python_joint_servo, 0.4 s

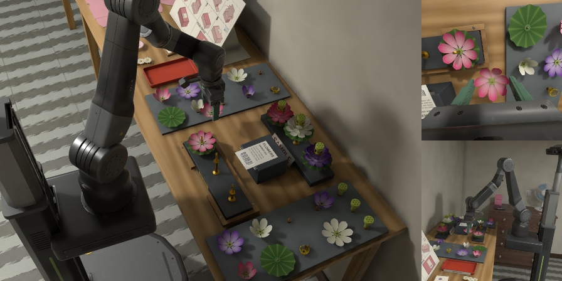R joints -34 34 100 0 45 30, 450 184 916, 1 0 -100, -7 100 0, 71. Torso joints 466. Base. Camera 65 -868 2060, 23 61 -76, 94 -34 0
arm.servo_j([-0.591, 0.602, 1.748, -0.001, 0.782, 0.526])
arm.gripper.move(0.071)
torso.move(0.466)
base.move(0.000, 0.000, 0.000)

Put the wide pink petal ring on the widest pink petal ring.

arm.servo_j([-0.519, 0.468, 1.948, 0.001, 0.727, 0.262])
